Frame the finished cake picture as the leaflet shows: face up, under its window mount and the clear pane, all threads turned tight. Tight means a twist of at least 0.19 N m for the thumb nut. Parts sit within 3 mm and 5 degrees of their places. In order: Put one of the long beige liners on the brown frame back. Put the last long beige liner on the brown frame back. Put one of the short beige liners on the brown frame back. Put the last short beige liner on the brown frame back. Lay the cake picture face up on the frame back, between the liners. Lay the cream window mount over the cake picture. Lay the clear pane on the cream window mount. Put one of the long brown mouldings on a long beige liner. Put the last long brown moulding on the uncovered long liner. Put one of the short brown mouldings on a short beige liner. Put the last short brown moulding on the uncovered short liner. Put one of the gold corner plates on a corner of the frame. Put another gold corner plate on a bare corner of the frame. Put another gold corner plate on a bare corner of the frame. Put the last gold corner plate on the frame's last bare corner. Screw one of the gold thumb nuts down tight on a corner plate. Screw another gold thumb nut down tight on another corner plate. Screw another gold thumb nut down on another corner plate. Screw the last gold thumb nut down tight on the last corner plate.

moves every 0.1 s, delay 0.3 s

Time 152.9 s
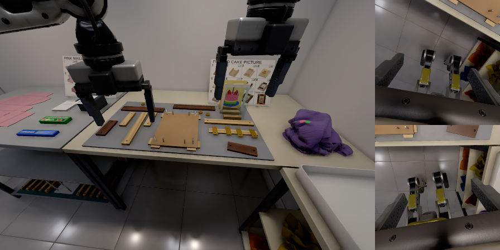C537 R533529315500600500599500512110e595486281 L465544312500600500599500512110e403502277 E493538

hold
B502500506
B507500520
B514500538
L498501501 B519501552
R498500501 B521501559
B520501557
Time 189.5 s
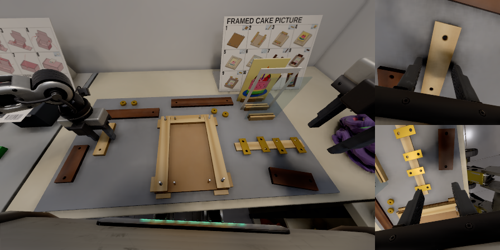C553 R569553283500600501504501400048e629515246 L427597309500600500600500505050e376526262 E502553

L500500500500500500460
L500500500500500499465
hold
L500495500
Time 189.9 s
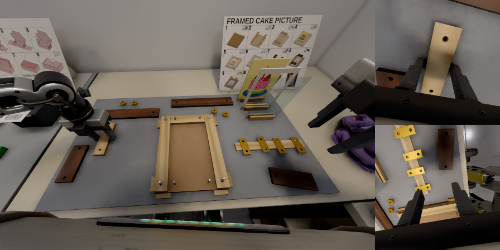C553 R569553283500600501504501400048e629515246 L427598309500600500600500505035e376526262 E502553

L500488500
L503476500
L507463500500499500500
L514464499499494501500
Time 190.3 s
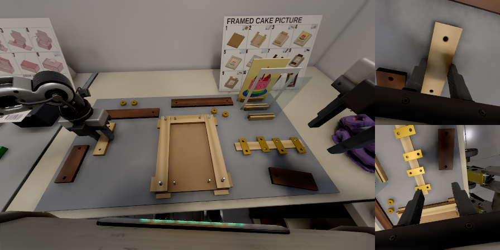C553 R569553283500600501504501400048e629515246 L427597309501600500600499505035e376526261 E502553

L523479498499487501500
L530492498500482500500e511491524
L535497498500481500500e513490528
L537499497500481499500e517492530
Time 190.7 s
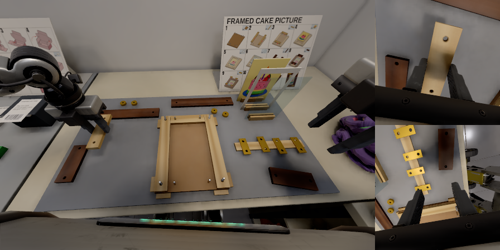C553 R569553283500600501504501400048e629515246 L431584309500600500600500509035e376523262 E502553

L537500497500481499500e519494530
L537500496500481500500e520494530
L537500495500481500500e523493530
L535500493500481499500e523493526
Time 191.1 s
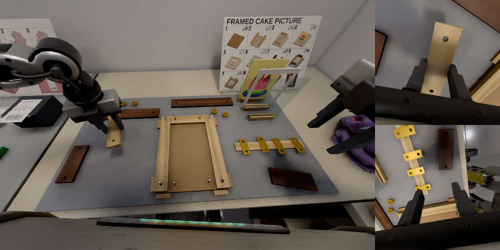C553 R569553283500600501504501400048e629515246 L445582308500600500593500535035e382520274 E502553

L534500491500481499500
L533500488500481500500
L533500486500481500500
L532500483500481499500
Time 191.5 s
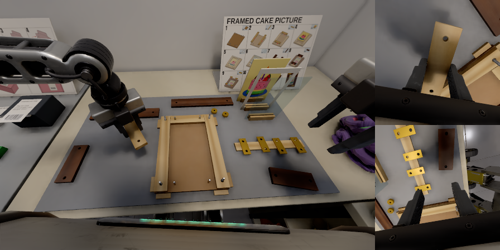C553 R569553283500600501504501400048e629515246 L461582306500600500580500560035e392517287 E502553

L531500480500481499500
L531500478500481500500e533494519
L530500475500481500500e535491517
L528499473500481500500
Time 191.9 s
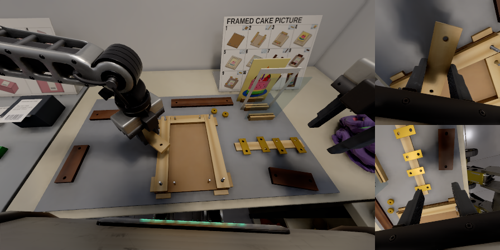C553 R569553283500600501504501400048e629515246 L475582300500600500560500580035e404515297 E502553

L528499472500481499500
L528500472500481499500
L528500471499480500500
L526500472499481500500
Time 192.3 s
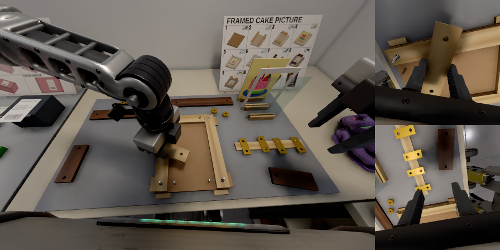C553 R569553283500600500504500400048e629515246 L486582290500600500538500592035e419512304 E502553

L524502475500482500500
L518506481500487499500
L510510490500494499500
L503511497
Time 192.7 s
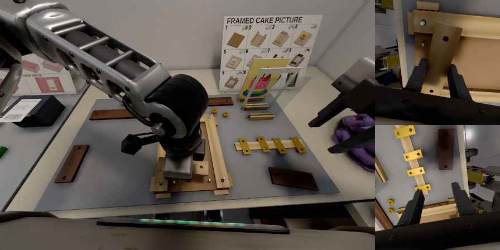C553 R569553283500600501504501400048e629515246 L500582276500600500507500600035e437510309 E502553

L500508500
L500504500500500500500
hold
hold
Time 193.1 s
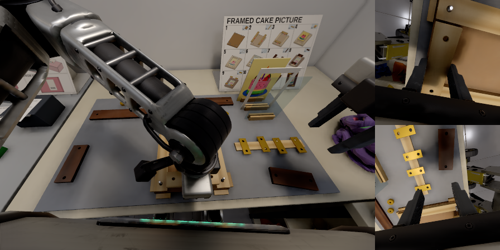C553 R569553283500600501504501400048e629515246 L505585271500600500495500600035e446512310 E502553

hold
L500504500
L499508499
L499511499
L500513499
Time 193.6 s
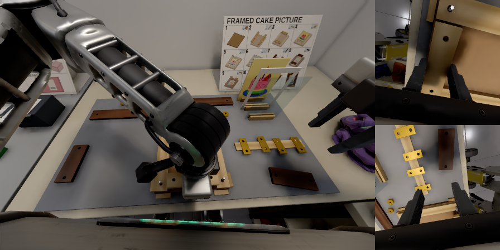C553 R569553283500600501504501400048e629515246 L505586271500600500495500600035e446513310 E502553

L500514500
L500513500
L500508500
L500503500
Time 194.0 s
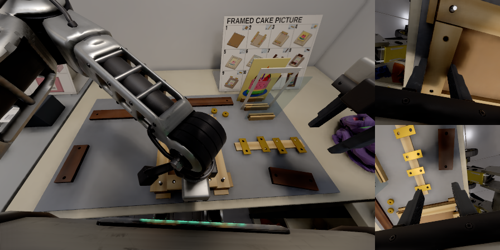C553 R569553283500600501504501400048e629515246 L504591271500600500495500600035e448515310 E502553

hold
hold
L500500500500500500510
L500500500500500500509
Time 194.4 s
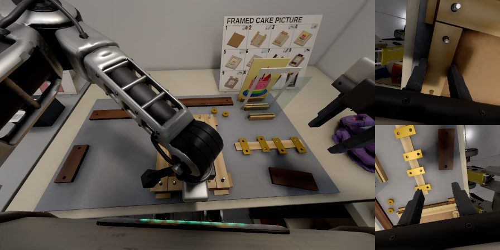C553 R569553283500600501504501400048e629515246 L504595271500600500495500600035e448518311 E502553

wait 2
L500499500
L500492500
L501485501500500500490
L505477509500500497500
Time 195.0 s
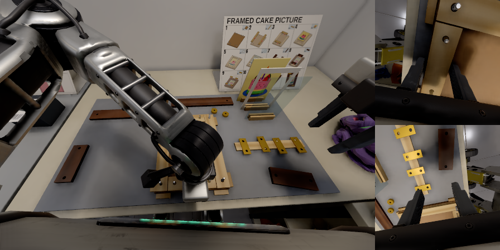C553 R569553283500600501504501400048e629515246 L504595271500600500495500600044e448518311 E502553

L511473519500500493500
L519479536502500488500e473493498
L523490543501500485500e473503498
L525494547501500483500
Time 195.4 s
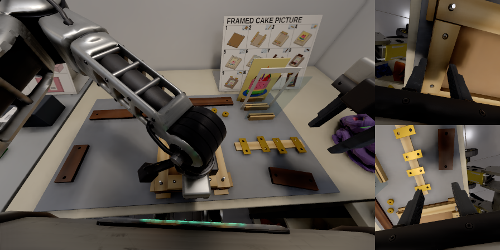C553 R569553283500600501504501400048e629515246 L506587273503600500495500600034e446515310 E502553

L526494547501500482500
L526493547501500482500
L525493547501500483500
L525493547502499483500
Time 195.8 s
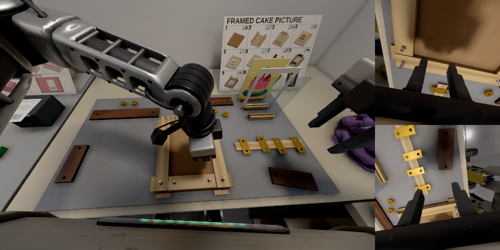C553 R569553283500600501504501400048e629515246 L516582291526597501495501600034e435515309 E502553

L525493547502499482500
L525492547501500482500
L525492547501500483500
L526492546501500483500
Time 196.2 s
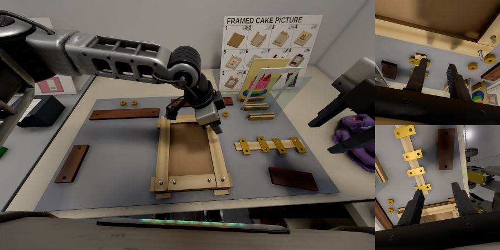C553 R569553283500600501504501400048e629515246 L527579312549587503495500600034e428523309 E502553

L526492546501500482500
L525491546501500482500
L525491546501499482500
L525491544501499483500
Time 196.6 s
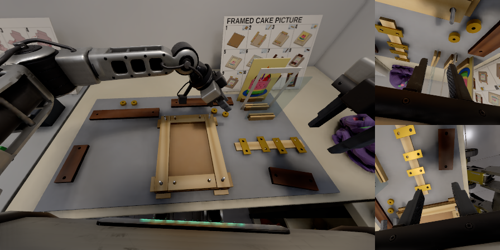C553 R569553283500600501504501400048e629515246 L538576332570572503495500600034e430533309 E502553

L522492541501500484500
L516494529501500488500
L511497517501500493500
L507498508501500496500
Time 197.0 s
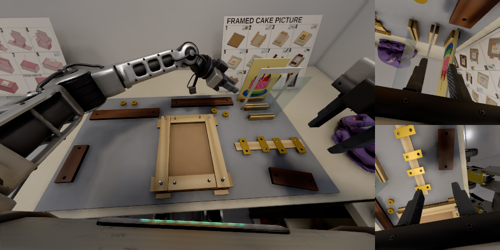C553 R569553283500600501504501400048e629515246 L547572350584554504495501600034e440545309 E502553

L504499504
hold
hold
hold
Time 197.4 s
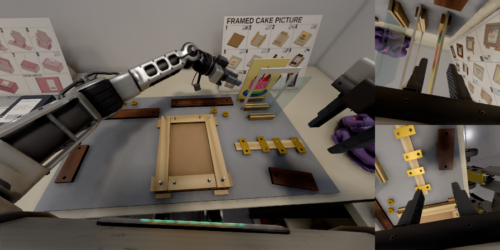C553 R569553283500600501504501400048e629515246 L552571359590543504495500600034e449549308 E502553

L505502500
L511504501499500499500
L517506501
L520508501
L518508501
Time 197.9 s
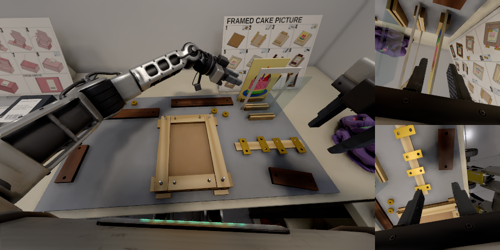C553 R569553283500600501504501400048e629515246 L553571360590543505495500600034e451549308 E502553

L513506501
L506503501
L502501500
hold
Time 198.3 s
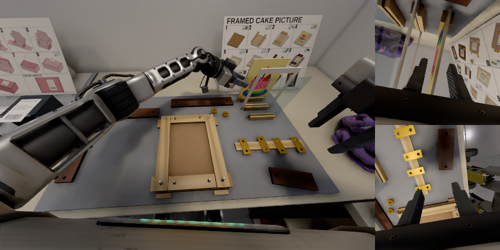C553 R569553283500600501504501400048e629515246 L561574360591542504495501600034e460549306 E502553

L500500500500499500466
L500500500
hold
hold
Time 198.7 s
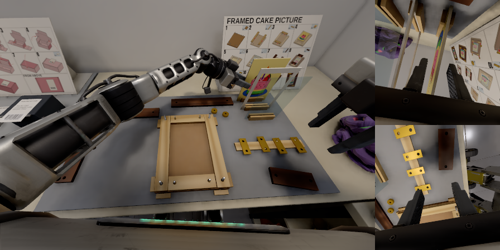C553 R569553283500600501504501400048e629515246 L562574360591542504495501600034e462549306 E502553

L500499500
L500492500
L500482500
L499468500
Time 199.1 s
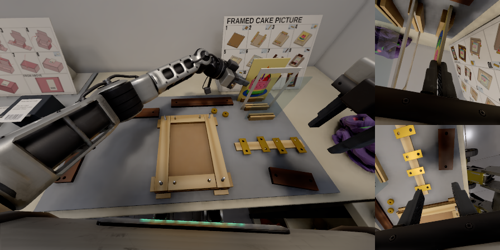C553 R569553283500600501504501400048e629515246 L562574360591542505494501600004e462549306 E502553

L496460500
L480465499
L462476498
L449488498
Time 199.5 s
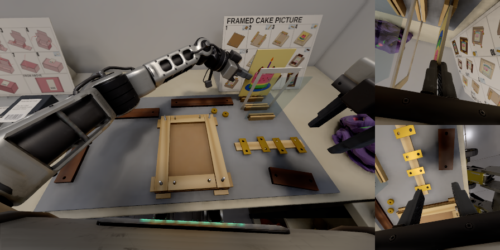C553 R569553283500600501504501400048e629515246 L562565360591542505494501600004e460546307 E502553

L445496496500501499500
L444500492
L447501489499500500500
L459501486493499502500
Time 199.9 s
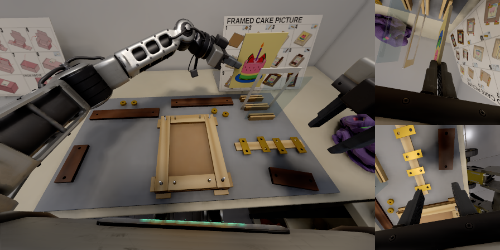C553 R569553283499600501504501400048e629515246 L545556359591542505494501600004e444542310 E502553

L472502483487497503500e471493492
L481502482484495504500
L484501481483495504500
L486501479482495504500
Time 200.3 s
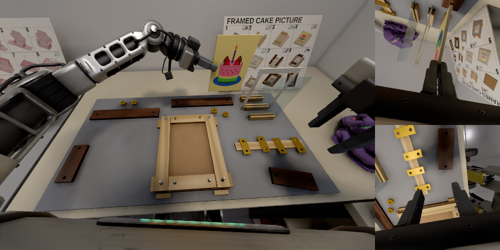C553 R569553283500600501504501400048e629515246 L525556354590544504492507599004e424544306 E502553

L487502477481495504500
L488501476482495504500
L488500476482495505500
L488500476482495505500
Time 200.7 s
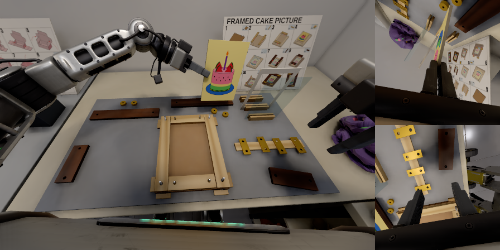C553 R569553283500600500504500400048e629515246 L518557345587550499483532593004e415541303 E502553

L488500476482495504500
L488501475482495504500
L488500475482495505500
L489500476482495505500
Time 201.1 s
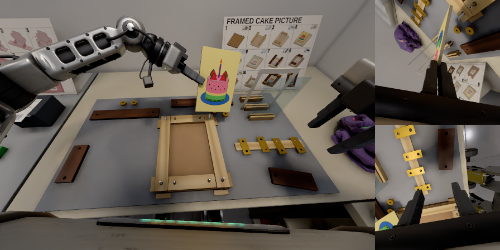C553 R569553283500600500504501400048e629515246 L513557335583555491473554580004e409537300 E502553

L488500476482495504500
L488500476482495504500
L488499476482495504500
L489500475482495504500
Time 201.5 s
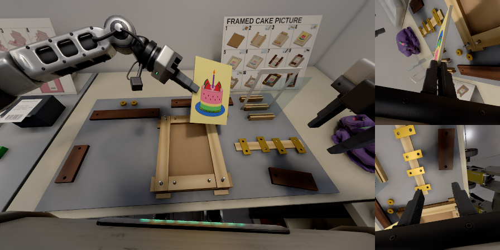C553 R569553283500600501504501400048e629515246 L508557324580557483463571560004e403535297 E502553

L488500475482495505500
L488500476482495505500
L489499476482495504500
L490501478482494504500e488496489
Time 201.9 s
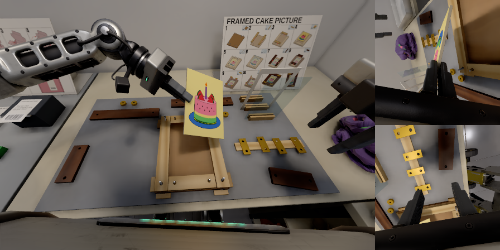C553 R569553283500600501504501400048e629515246 L503557314578556474454581535004e398534293 E502553

L490504480483495504500
L492509483487496503500
L494516485490497502500
L496524491495499501500
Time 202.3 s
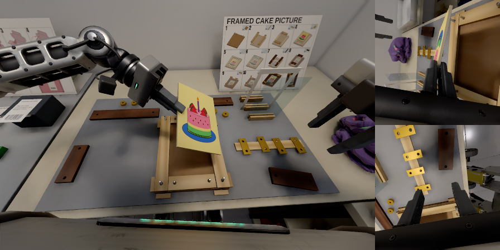C553 R569553283500600500504501400048e629515246 L498558304577554466446584509004e393532289 E502553

L498530496
L499526500
L500518500
L500511500
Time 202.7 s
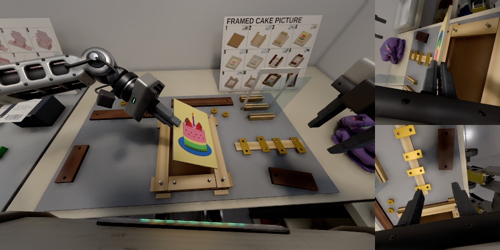C553 R569553283500600501504501400048e629515246 L495566298577551461443582497004e390535285 E502553

L500506500
L500502500
hold
L500500500
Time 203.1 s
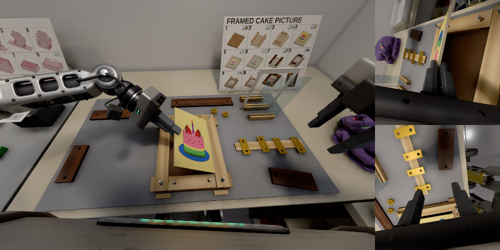C553 R569553283500600501504501400048e629515246 L495573298577551462443582497004e390538285 E502553

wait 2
L500504502500500501500
L500508503
L500510502
L500510500500499500526
hold
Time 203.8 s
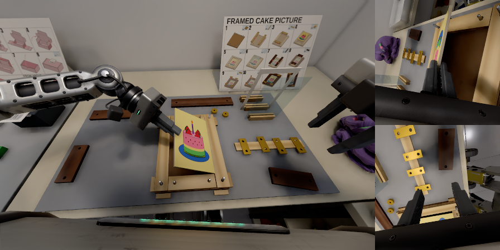C553 R569553283500600501504501400048e629515246 L495574299576552462443582497004e390539285 E502553

L500502500500500500500
hold
L500501500
L498506500
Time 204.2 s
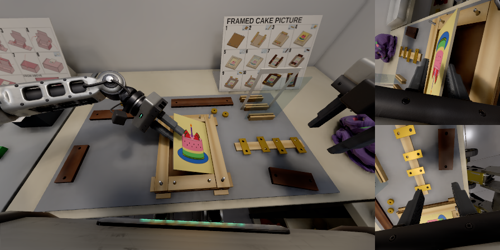C553 R569553283500600501504501400048e629515246 L495578299576552462443582497030e391540285 E502553

L496513500
L495518500
L495519499
L495515499
